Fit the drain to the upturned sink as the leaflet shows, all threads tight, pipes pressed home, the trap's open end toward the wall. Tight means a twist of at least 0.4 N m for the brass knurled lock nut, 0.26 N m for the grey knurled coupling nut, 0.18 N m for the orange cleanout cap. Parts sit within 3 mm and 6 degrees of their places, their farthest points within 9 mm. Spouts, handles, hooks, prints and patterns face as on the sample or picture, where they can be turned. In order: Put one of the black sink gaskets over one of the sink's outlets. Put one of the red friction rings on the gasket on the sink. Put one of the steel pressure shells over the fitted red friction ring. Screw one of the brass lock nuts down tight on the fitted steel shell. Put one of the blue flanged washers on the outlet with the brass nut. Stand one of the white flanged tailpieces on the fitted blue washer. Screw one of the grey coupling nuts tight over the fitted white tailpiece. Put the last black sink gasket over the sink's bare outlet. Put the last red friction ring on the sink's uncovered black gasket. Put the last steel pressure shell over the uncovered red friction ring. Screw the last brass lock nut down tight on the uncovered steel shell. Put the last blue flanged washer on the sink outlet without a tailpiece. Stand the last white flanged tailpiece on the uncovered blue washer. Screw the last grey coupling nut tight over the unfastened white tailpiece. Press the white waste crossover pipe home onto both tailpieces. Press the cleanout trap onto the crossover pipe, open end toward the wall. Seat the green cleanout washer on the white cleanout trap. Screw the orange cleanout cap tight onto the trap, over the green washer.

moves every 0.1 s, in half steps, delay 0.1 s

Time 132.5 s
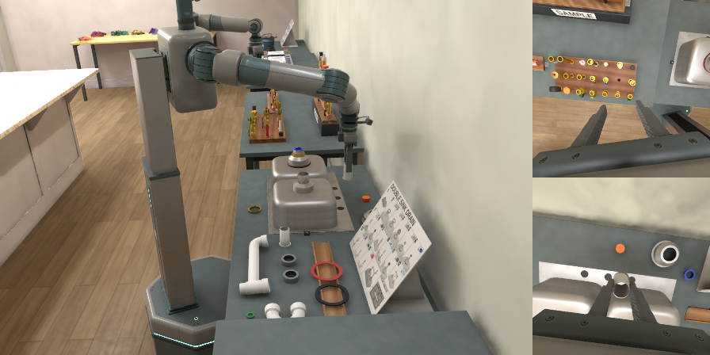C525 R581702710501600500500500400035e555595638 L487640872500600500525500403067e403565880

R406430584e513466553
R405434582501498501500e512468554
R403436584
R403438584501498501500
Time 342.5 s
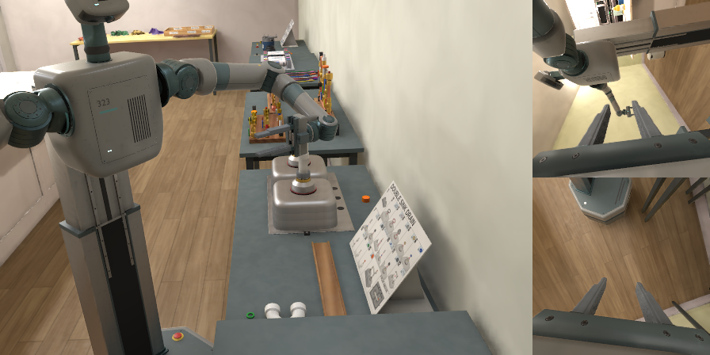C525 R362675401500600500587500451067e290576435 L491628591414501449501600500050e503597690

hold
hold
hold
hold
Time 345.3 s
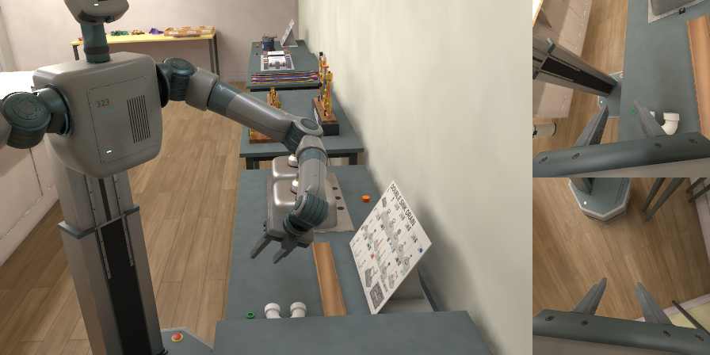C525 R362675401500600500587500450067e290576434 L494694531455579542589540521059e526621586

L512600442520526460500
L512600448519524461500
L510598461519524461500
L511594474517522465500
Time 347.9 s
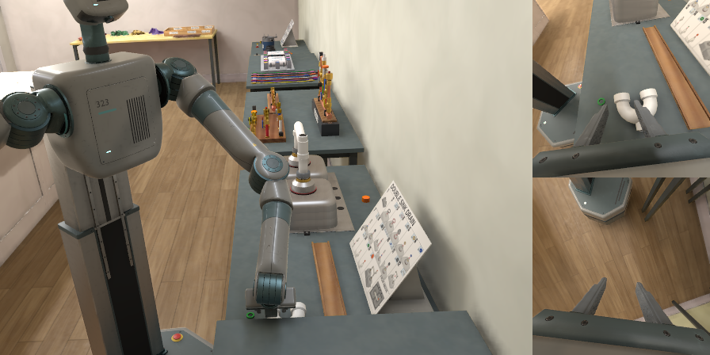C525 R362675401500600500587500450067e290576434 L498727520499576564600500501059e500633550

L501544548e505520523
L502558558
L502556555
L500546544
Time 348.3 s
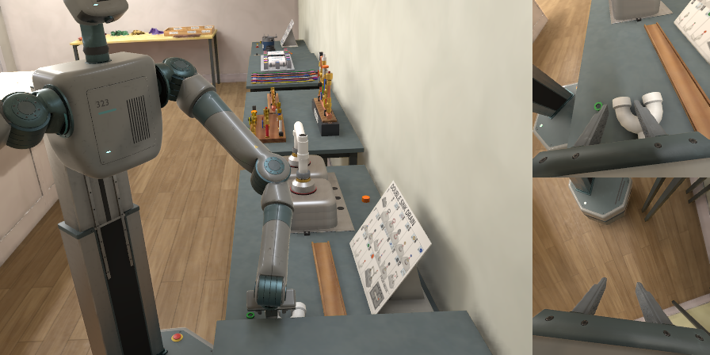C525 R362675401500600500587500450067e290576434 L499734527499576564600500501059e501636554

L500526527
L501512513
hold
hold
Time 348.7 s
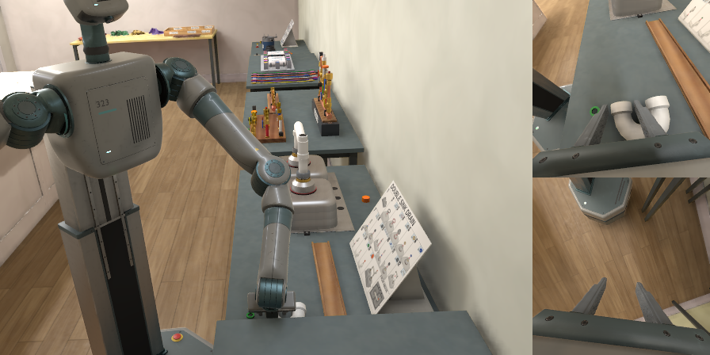C525 R362675401500600500587500450067e290576434 L499739531499576564600500501059e501639558

hold
L500498503500500500460
L498498504500500500460
L498498504500500500460
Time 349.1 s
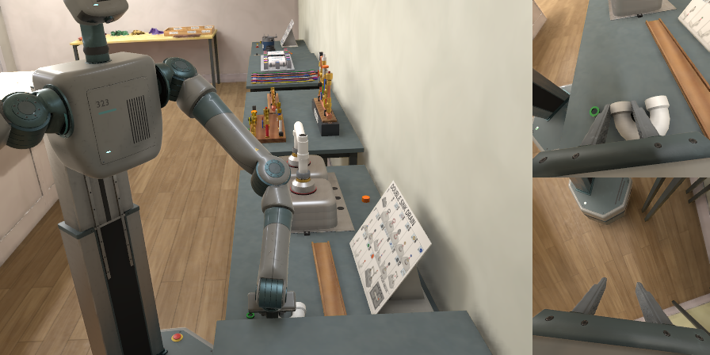C525 R362675401500600500587500450067e290576434 L499739531499576564600500501046e501639558

L499498501500500500490
L500498503500500500490
L499498501500500500490
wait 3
L500498503
hold
hold
L500482503
L500464503
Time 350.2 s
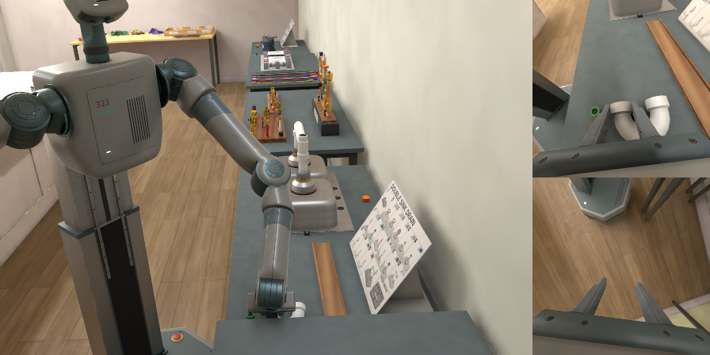C525 R362675401500600500587500450067e290576434 L499739531499576565600500501045e501639558

L501438507497500500500
L504422516494500500500
L510416534486500499500e582446571
L515420554476500500500e595440603
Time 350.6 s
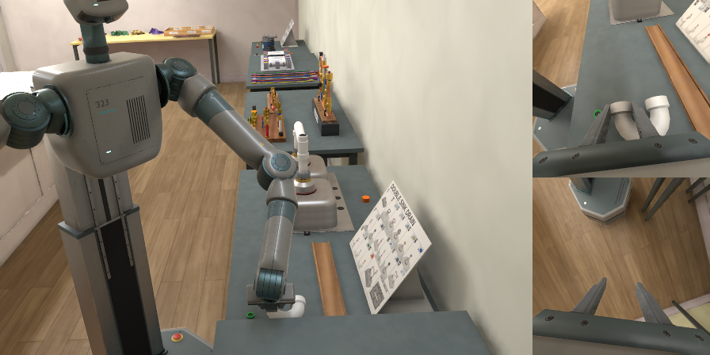C525 R362675401500600500587500450067e290576434 L499731532500577563600500501045e507635562

L517422574469498502500
L519420591466498501500
L520418604463498501500
L521420611465500500500
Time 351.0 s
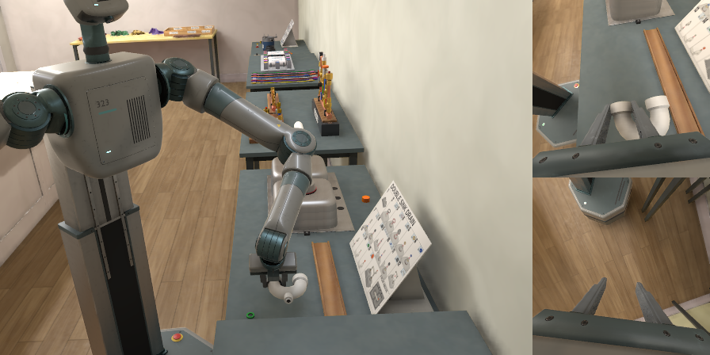C525 R362675401500600500587500450067e290576434 L501718542500586550600500500045e523625582

L524422614466500501500
L524424614466500501500
L523426617469498502500
L525428619467500500500
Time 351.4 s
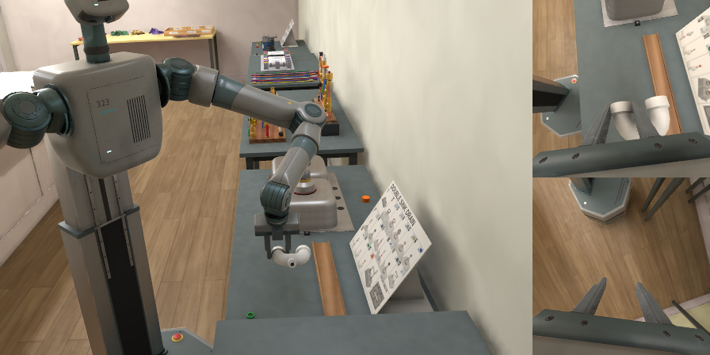C525 R362675401500600500587500450067e289576434 L505706560500595532600500500045e532614614

L525428619467500500500
L526430620467500500500
L525430619467500500500
L525432619467500500500
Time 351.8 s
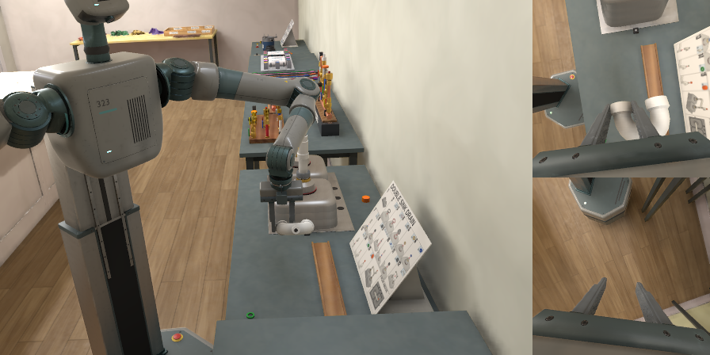C525 R362675401500600500587500450067e290576434 L510694579500599513600500501045e529602649

L525432619467500500500
L526432620469500499500
L525432621469500499500
L526432623469498499500e341410646
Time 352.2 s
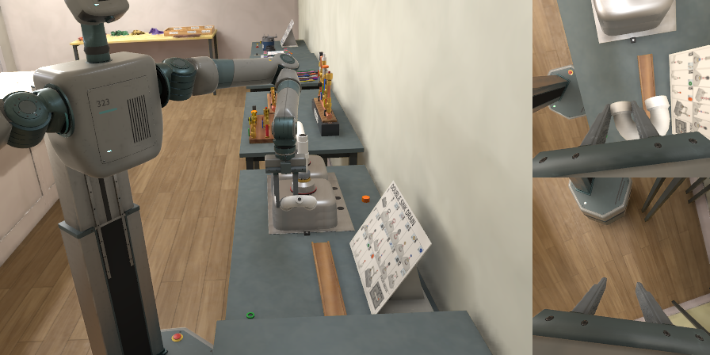C525 R362674401500600500587500450067e290576434 L514683598500600494600500500045e512586682

L526432623467498500500e330416629
L527434621466498499500e330432605
L527434621466500499500e339440582
L527436621466500499500e349458566
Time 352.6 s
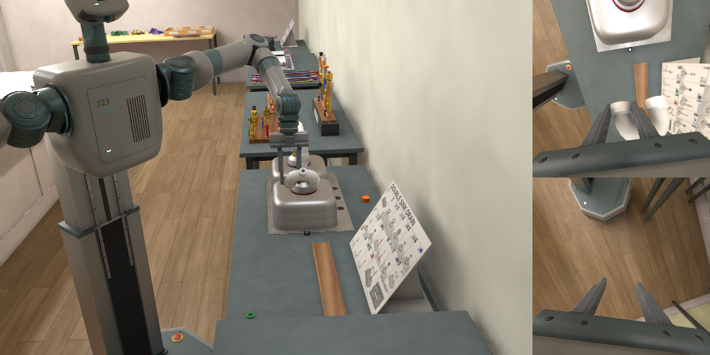C525 R362675401500600500587500450067e290577434 L519671621500597474600500501045e478570708

L529434623466500499500e362476551
L527436624466500499500e372500541
L527438624465500497500
L526438623463500498500
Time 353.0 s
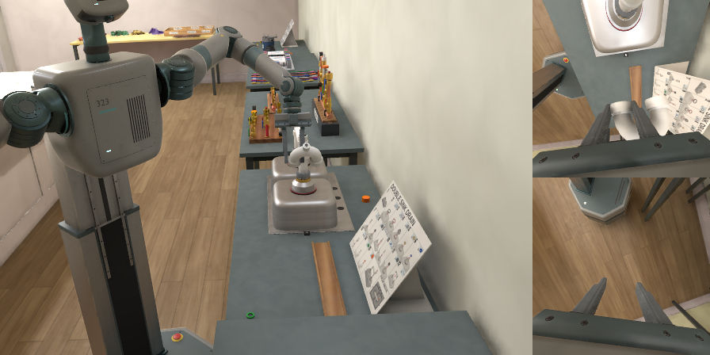C525 R362675401500600500587500450067e290577434 L523662639500591458600500501045e461567714

L525440624463502498500
L526442626462502500500
L526446626460502498500
L529450626456500500500
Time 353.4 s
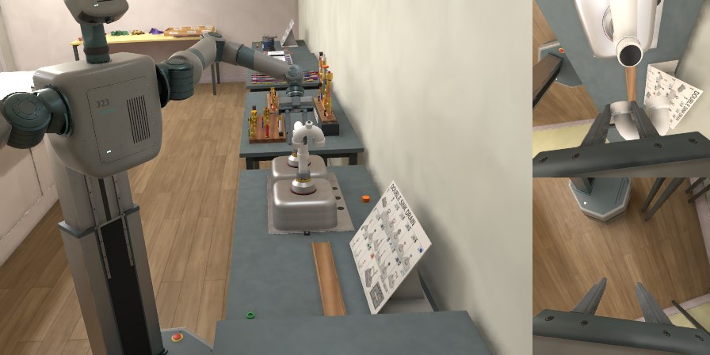C525 R362674401500600500587500450067e290577434 L528652660500580440600500501045e448573718

L525464616458500498500
L521480600459500500500
L515504573469500499500
L508524541
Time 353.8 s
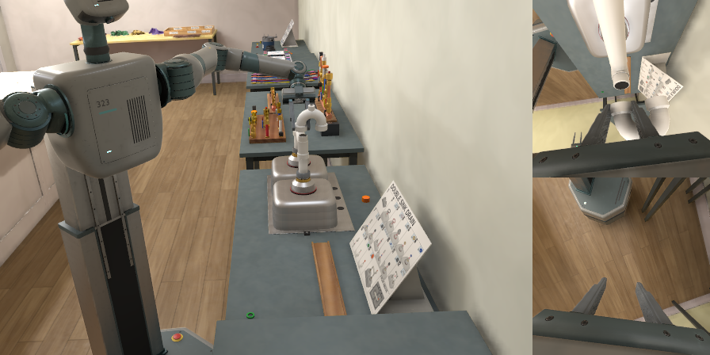C525 R362674401500600500587500450067e290577434 L532645679501563422600500501045e450582717

L503532519
hold
L497510500500500500500
hold
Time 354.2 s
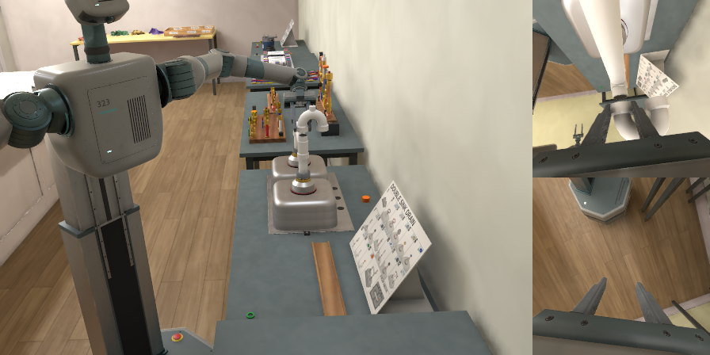C525 R362674401500600500587500450067e290577434 L533649685501556417600500501045e455587716

hold
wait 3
L499498499
hold
hold
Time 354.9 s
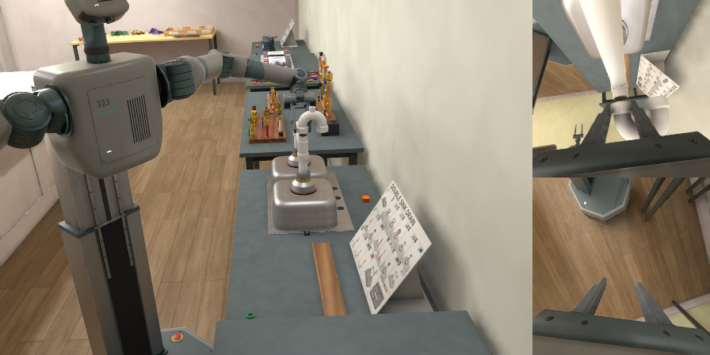C525 R362674401500600500587500450067e290577434 L533650684501556417600500501045e455588716

hold
L497498500
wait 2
L500508500
L503518500501500499500
L503524500
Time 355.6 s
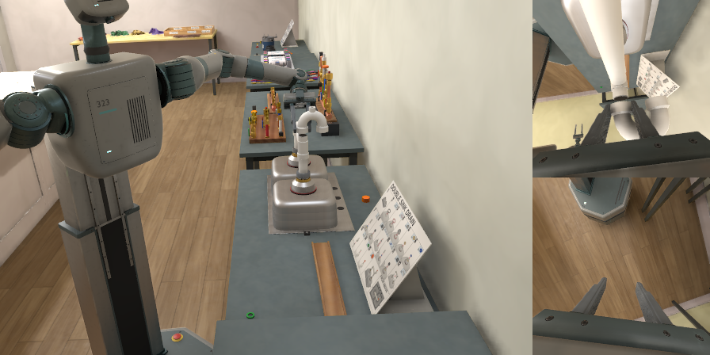C525 R362674401500600500587500450067e290577434 L533650684501556417600500501045e455588716

L501522501e503522497
L500514500
hold
L497502500
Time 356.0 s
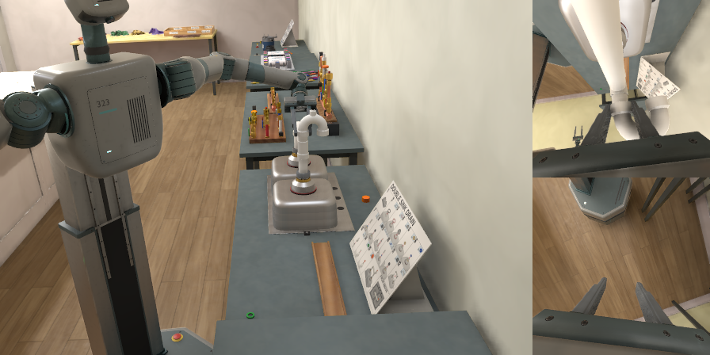C525 R362674401500600500587500450067e290577434 L534654684501557418600499501045e455590716

hold
hold
L499508501
L499516501
L499524501
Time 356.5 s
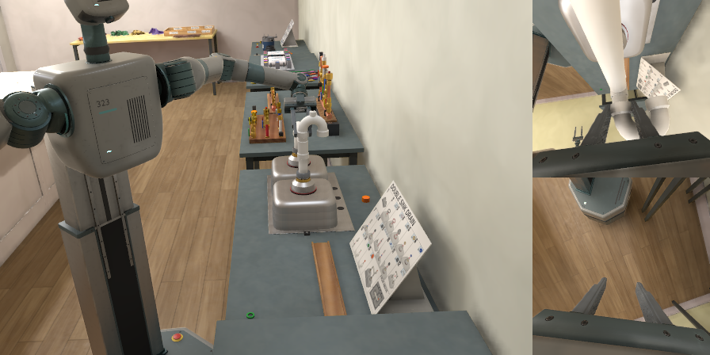C525 R362674401500600500587500450067e290577434 L534654684501557418600499501045e455591716

L499524501
L499524501
L499520501e503520497
L499522501e496526496
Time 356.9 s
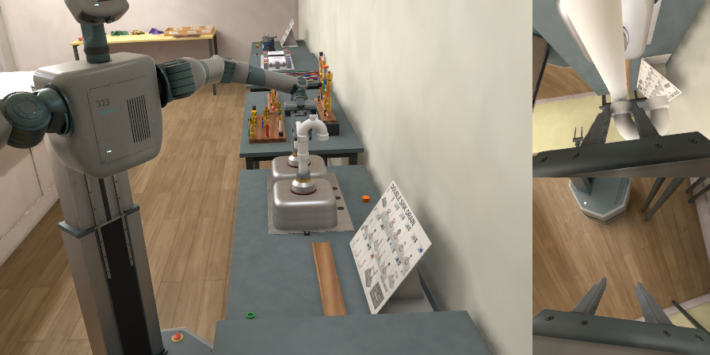C525 R362674401500600500587500450067e290577434 L534658684501556417600499501045e456593715

L500526503e496528496
Le494524497
hold
hold
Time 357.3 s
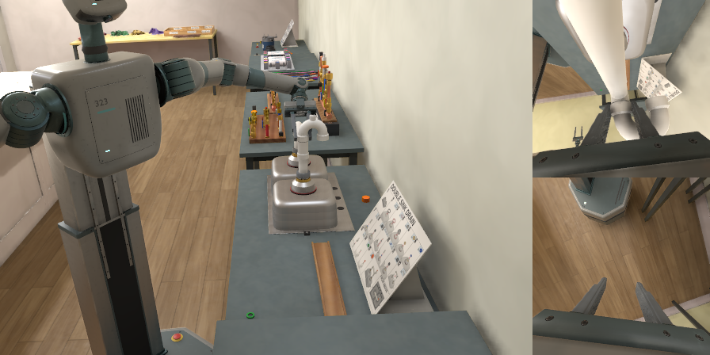C525 R362675401501600500587500451067e290577434 L534658684501556417600500501045e457596715

hold
hold
L498520504
L498512504
L498506504
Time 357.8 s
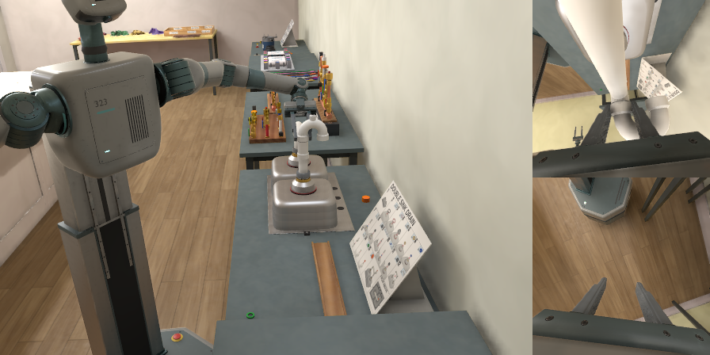C525 R362675401501600500587500450067e290577434 L534658684501556417600499501045e457597714

L500500503
L500498503
L500498503503500500515
hold
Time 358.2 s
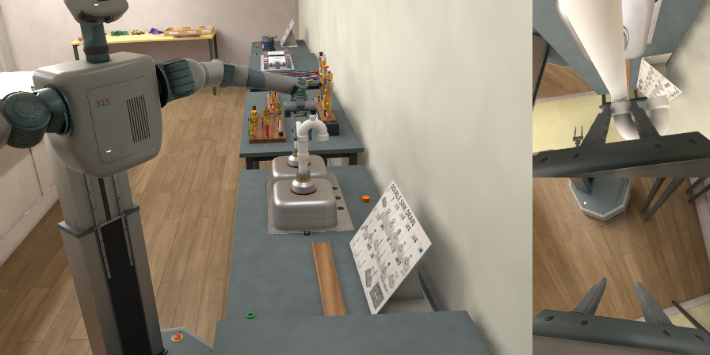C525 R362674401500600500587500450067e290577434 L534658684501556417600500501045e456597715

hold
hold
hold
hold
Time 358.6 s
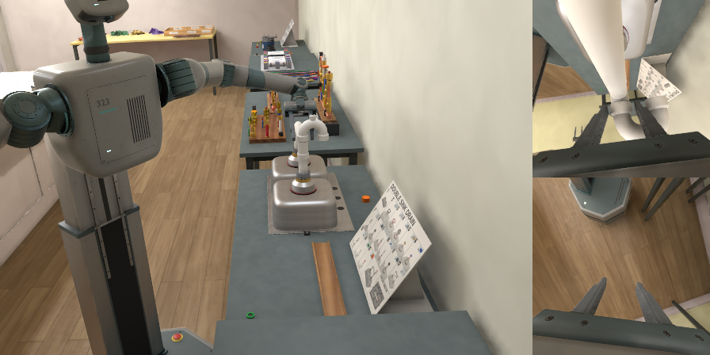C525 R362674401500600500587500450067e290577434 L534658684501556417600500501060e456597715

hold
hold
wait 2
R505488509 L497490514
R517478522500498500476 L497478530
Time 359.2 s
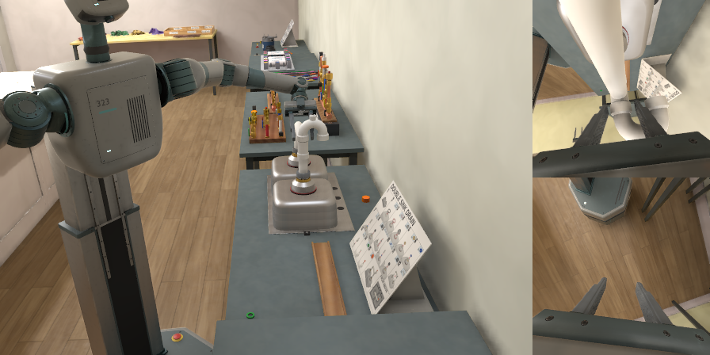C525 R362674401500600500587500450067e290577434 L534658684501557418600500501060e456596715

R541476547 L497460549
R564482572500496500500 L497442565
R584496591 L497416571503500500500
R592506600500496500500 L497396568507500499500
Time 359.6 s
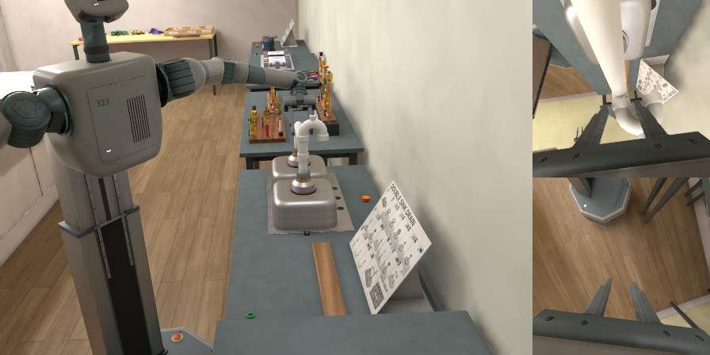C525 R368671407500600500587500451043e291578433 L533653691501557418600500501060e457594715

R595514603500496500500 L495380556516500499500
R592520603 L491376541524500500500e480418510
R592524603501496499500 L488386511534500501500
R592526603501496499500 L487406477541500500500
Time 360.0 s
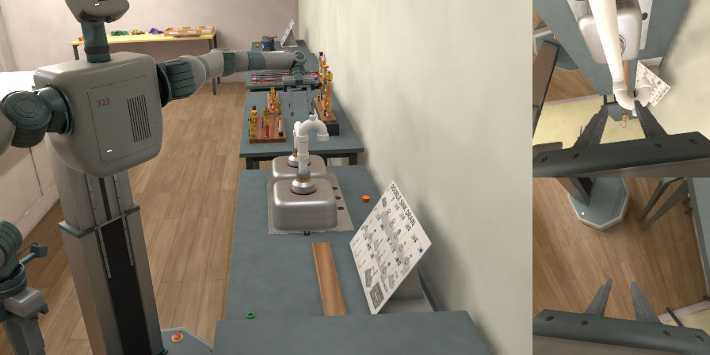C525 R383673424500600499588500453043e300589428 L533635701502563422600499501060e456584716

R592528603501496499500e603588470 L486438440545500502500
R592530603 L487468415547500501500
R593532602500496500500 L487498395547500501500
R592534603 L488518383545500499500
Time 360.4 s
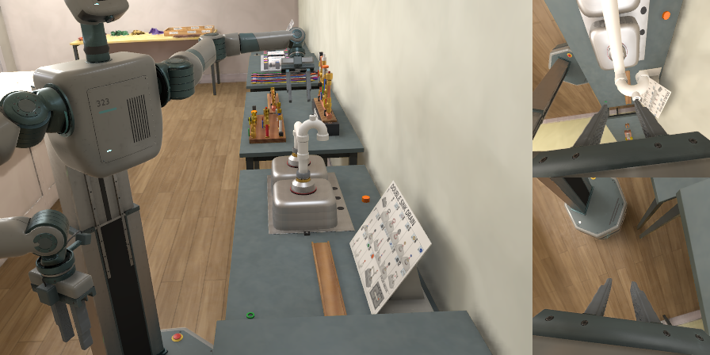C525 R399677441500600500589500455043e316603423 L531623695501580441600500501060e448571718

R593536602500496500500 L487536379543500499500
R592536603 L487550379541500500500
R591538601501496499500 L487560382538500500500
R589538603e633580527 L488570383537502502500
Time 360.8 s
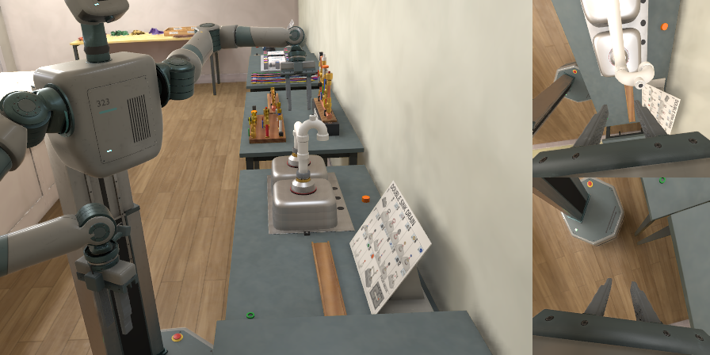C525 R415683458500600500590500457043e338620422 L530628675501593464600500501060e446562717

R591540601501496499500e633574535 L488578389535502500500
R591540601e631568542 L489586396535500500500
R589542600499496499500 L488594410533500500500
R589544600 L490596425530500500500
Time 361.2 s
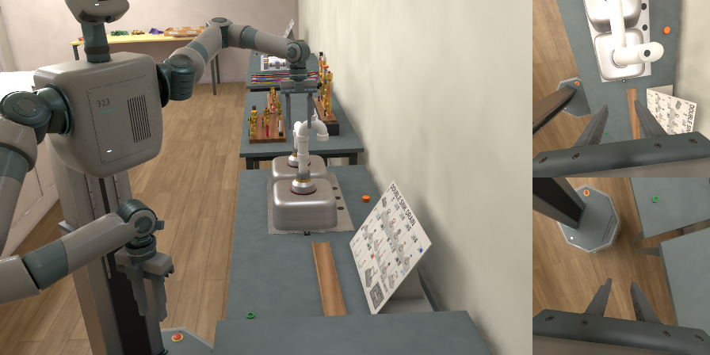C525 R430690475500600500591500459043e360633427 L529640657500599485600500501060e459558714

R586546600499496499500 L492584450521500499500
R586546600 L494564470
R586548600501496499500 L493538487504500499500
R585550598e601540578 L493516495
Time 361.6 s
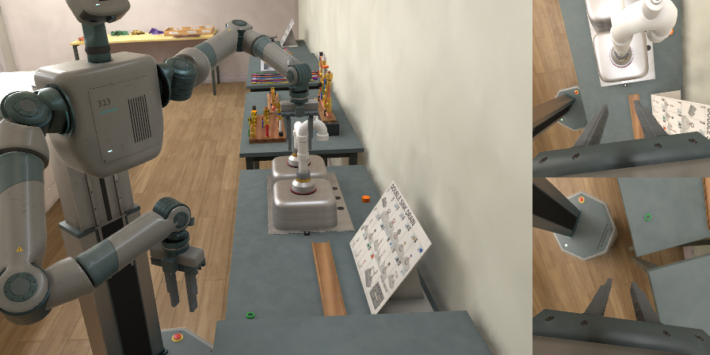C525 R445698491500600500592500460043e380643438 L528655647500600499600500501060e475561709

R585552598501496499500
R585554596
R585558596500496497500
R584562594
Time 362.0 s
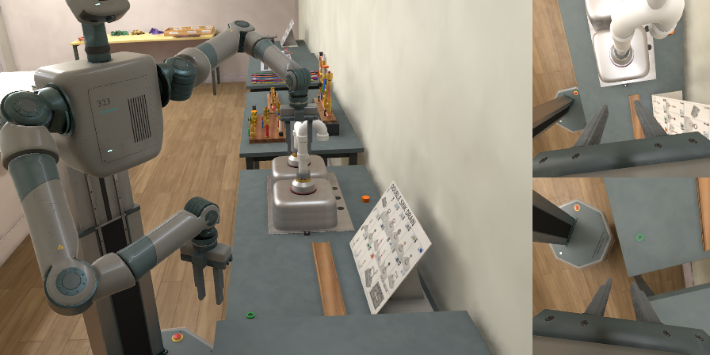C525 R460707507499600500593501462043e397650452 L528657646500600500600500501060e476561708

R581568591500496497500
R577574587
R570584577500496497500
R557590565
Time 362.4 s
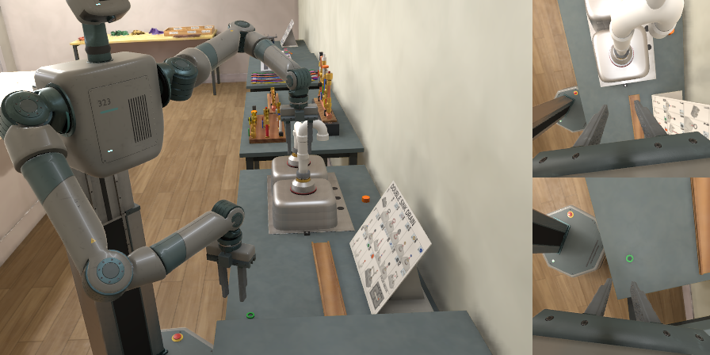C525 R474718523500600500593500464043e409655467 L528657646500600500600500501060e476561708

R536584543
R519566521500498497500
R505540506e506504516
hold
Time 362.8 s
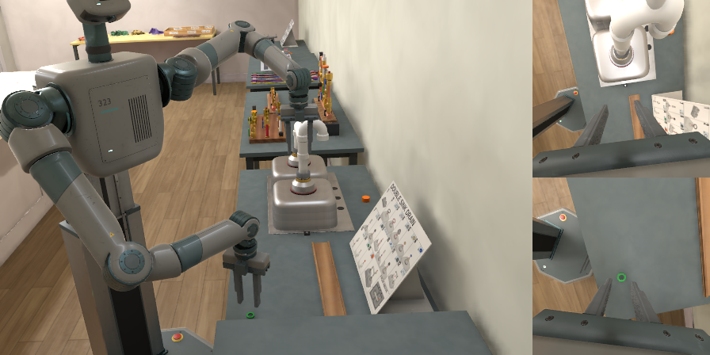C525 R482732532500600500594500465043e414658479 L528658646500600500600500501060e476561708

hold
hold
R497498500500500500500
hold
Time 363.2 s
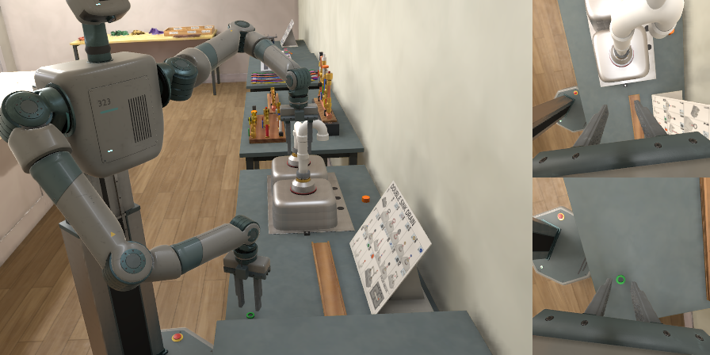C525 R482735532500600500594500466043e415658479 L528657646500600500600500501060e476561708

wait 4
R497498497 L496496498
hold
hold
hold
L497498500
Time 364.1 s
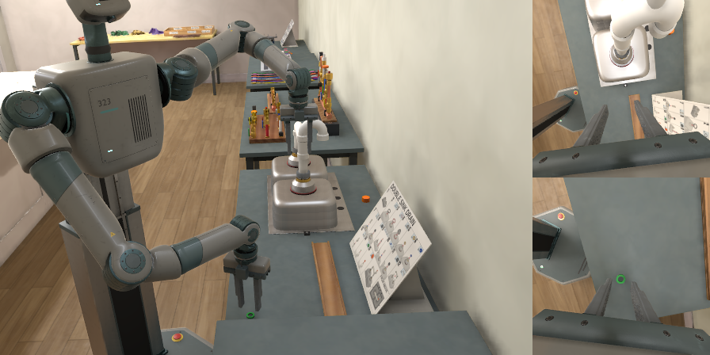C525 R482735531500600500594500466043e415658479 L528657646500600500600500501060e476561708

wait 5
R497508503
R497518503
R497534506
R498542504
R499542501
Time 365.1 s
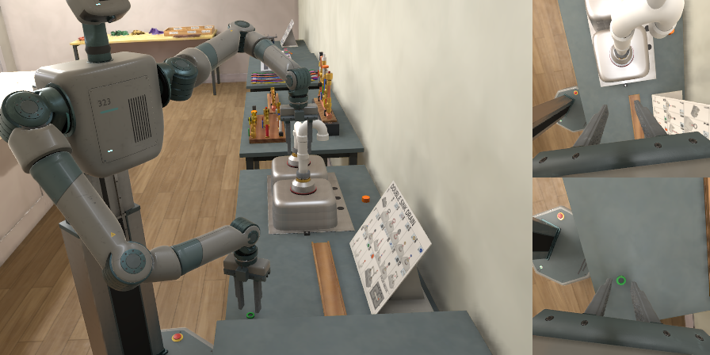C525 R482737532500600500594500466043e414658480 L528657646500600500600500501060e476561708

R499532501
hold
hold
R497500500
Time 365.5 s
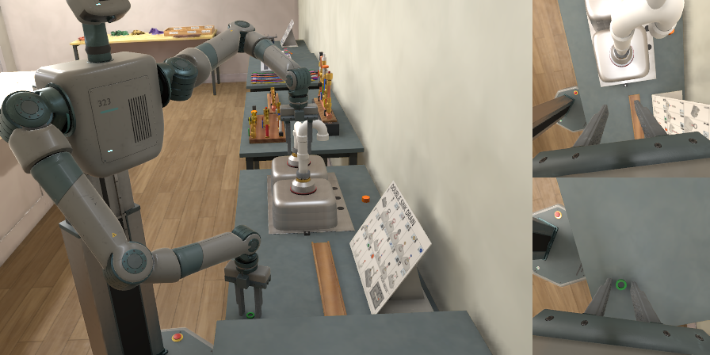C525 R482743532500600500594500466043e414660483 L528657646500600500600500501060e476561708

hold
R499498499500500500460
R499498499500500500460
R499498499500500500463
hold
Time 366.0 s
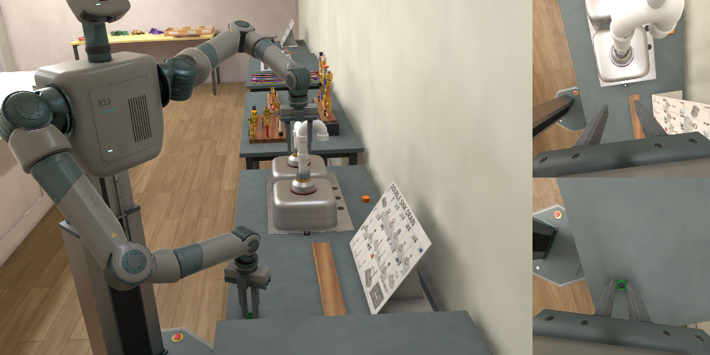C525 R482744532500600500594500466023e414660483 L528657646500600500600500501060e476561708

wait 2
R499484501 L497486500
R499464501 L497474500
R499430501 L497450500e488502505
R497400500 L497436500
